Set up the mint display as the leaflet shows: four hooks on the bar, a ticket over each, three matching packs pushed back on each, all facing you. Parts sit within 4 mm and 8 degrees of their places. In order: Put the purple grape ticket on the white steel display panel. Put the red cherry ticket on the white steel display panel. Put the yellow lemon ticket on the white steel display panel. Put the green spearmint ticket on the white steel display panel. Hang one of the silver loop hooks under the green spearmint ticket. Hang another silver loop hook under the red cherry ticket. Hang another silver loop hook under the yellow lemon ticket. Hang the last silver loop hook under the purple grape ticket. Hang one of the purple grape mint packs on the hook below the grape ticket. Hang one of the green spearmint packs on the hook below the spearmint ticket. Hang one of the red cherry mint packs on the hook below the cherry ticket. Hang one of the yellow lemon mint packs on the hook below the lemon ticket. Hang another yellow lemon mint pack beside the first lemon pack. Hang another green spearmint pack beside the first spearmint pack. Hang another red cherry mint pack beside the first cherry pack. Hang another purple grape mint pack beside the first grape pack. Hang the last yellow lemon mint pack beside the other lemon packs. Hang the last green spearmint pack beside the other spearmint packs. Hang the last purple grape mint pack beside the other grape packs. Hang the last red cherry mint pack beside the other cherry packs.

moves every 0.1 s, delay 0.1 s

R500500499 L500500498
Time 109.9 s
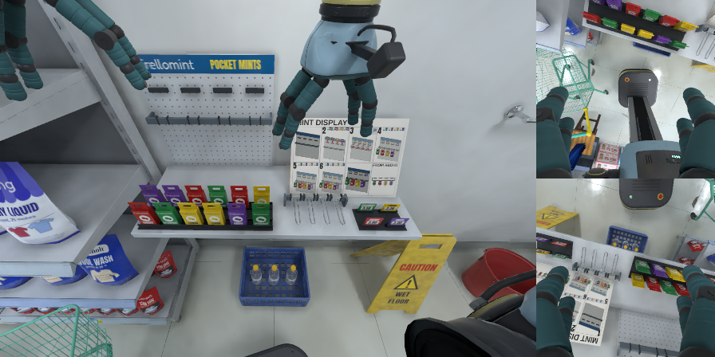C545 R520542318500600500403500476112t519434631i519566631m481566631r481434631e583497274 L440523318500600500597500525112t519566631i519434631m481434631r481566631e412505257 E485545

B500499497
B501496489
L501499499 B502491477
B502486465
R505500500 B502482455
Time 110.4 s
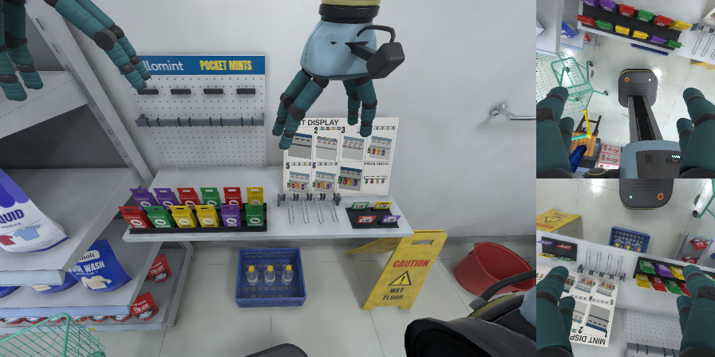C545 R521542318500600500403500476112t519434631i519566631m481566631r481434631e584497275 L440524318501600500597500525112t519566631i519434631m481434631r481566631e413505257 E485545

B502479445
B503476437
B503473431
B503471426
B503470422
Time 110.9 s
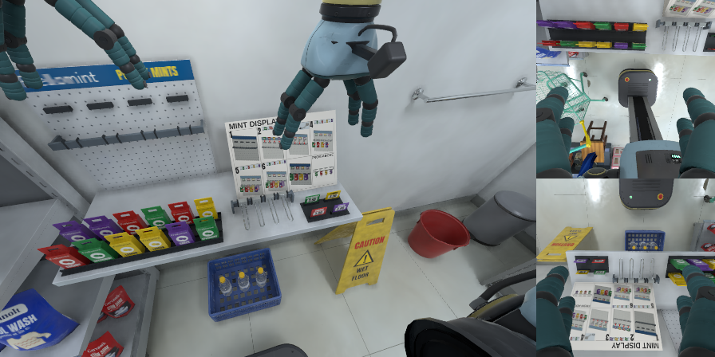C545 R521542318500600500403500476112t519434631i519566631m481566631r481434631e583497274 L440523318500600500597500525112t519566631i519434631m481434631r481566631e412505257 E485545

B503469420
B503469420
B503470422
B503472426
B503474432
